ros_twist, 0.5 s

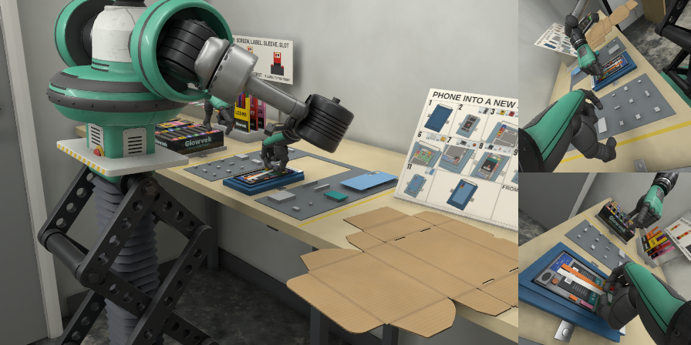R 430 6 25, 5 9 -99, 3 100 9, 0, tips 18 36 106, 19 55 108, 7 45 64, -10 42 58, -22 41 52. L 410 247 97, 1 0 -100, -18 98 0, 40, tips 15 -10 115, 15 -85 116, 7 -44 74, -9 -40 65, -21 -39 59. Base. Camera -534 -1125 522, 59 74 -32, 78 -63 -1

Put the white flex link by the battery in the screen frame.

right_twist: {linear: {x: 0.000, y: 0.001, z: -0.005}, angular: {x: 0.00, y: 0.00, z: 0.00}}
right_gripper: {position: 0.003}
right_thumb: {thumb_x: -0.002, thumb_y: -0.016, thumb_z: 0.004}
right_index: {index_x: -0.001, index_y: 0.013, index_z: 0.005}
right_middle: {middle_x: 0.000, middle_y: 0.000, middle_z: 0.000}
right_ring: {ring_x: 0.000, ring_y: 0.000, ring_z: 0.000}
right_little: {little_x: 0.000, little_y: 0.000, little_z: 0.000}
left_twist: {linear: {x: 0.000, y: 0.000, z: 0.000}, angular: {x: 0.00, y: 0.00, z: 0.00}}
left_gripper: {position: 0.040}
left_thumb: {thumb_x: 0.000, thumb_y: 0.000, thumb_z: 0.000}
left_index: {index_x: 0.000, index_y: 0.000, index_z: 0.000}
left_middle: {middle_x: 0.000, middle_y: 0.000, middle_z: 0.000}
left_ring: {ring_x: 0.000, ring_y: 0.000, ring_z: 0.000}
left_little: {little_x: 0.000, little_y: 0.000, little_z: 0.000}
cmd_vel: {linear: {x: 0.000, y: 0.000}, angular: {z: 0.000}}
